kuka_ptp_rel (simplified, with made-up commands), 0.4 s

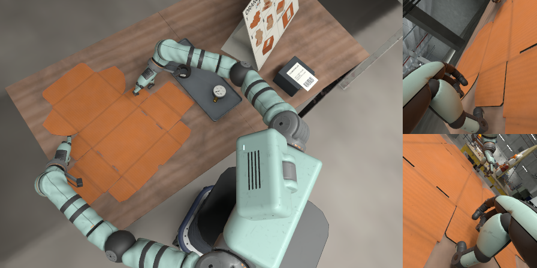R joints 60 49 -36 64 127 -77 -42, 628 -221 18, 6 20 -98, 32 93 21, 29, tips 13 10 91, 13 67 91, 5 36 62. L joints 67 26 -20 45 99 -66 -46, 719 122 21, 25 -22 -94, -42 85 -32, 29, tips 13 -10 91, 13 -67 91, 5 -36 62. Torso joints 179. Base. Camera 251 250 1179, 7 -35 -93, -87 -49 12

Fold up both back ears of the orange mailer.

R: PTP_REL {A1 0.25, A2 -2.67, A3 -0.60, A4 -1.68, A5 -2.12, A6 1.69, A7 -0.74}
R: GRIP(29.6)
L: PTP_REL {A1 -0.80, A2 -1.31, A3 -0.60, A4 -0.08, A5 -1.16, A6 1.17, A7 -0.37}
L: GRIP(29.5)
